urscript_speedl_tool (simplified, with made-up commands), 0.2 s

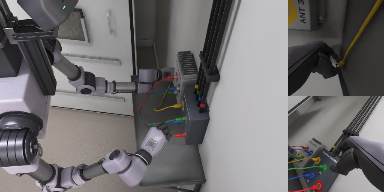R 65 937 564, 53 55 64, 30 -83 47, 13, tips 15 27 125, 22 67 126, 5 43 74, -11 40 66, -27 38 59. L 152 1188 1071, 29 67 68, -96 17 24, 4, tips 13 -33 123, 22 -61 124, 5 -44 70, -11 -40 63, -27 -38 56. Base. Camera 1211, -1 79 62, 100 1 0

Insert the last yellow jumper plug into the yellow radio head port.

right: speedl(in_tool([0.000, 0.000, 0.000, 0.00, 0.00, 0.00]), a=5)
right: rq_move(219)
right: set_thumb([0.000, 0.000, 0.000])
right: set_index([0.000, 0.000, 0.000])
right: set_middle([0.000, 0.000, 0.000])
right: set_ring([0.000, 0.000, 0.000])
right: set_little([0.000, 0.000, 0.000])
left: speedl(in_tool([0.000, 0.000, 0.000, 0.00, 0.00, 0.00]), a=5)
left: rq_move(235)
left: set_thumb([0.002, 0.017, 0.001])
left: set_index([0.000, -0.010, -0.001])
left: set_middle([0.000, 0.000, 0.005])
left: set_ring([0.000, 0.000, 0.005])
left: set_little([0.000, 0.000, 0.008])
set_base([0.000, 0.000, 0.00])
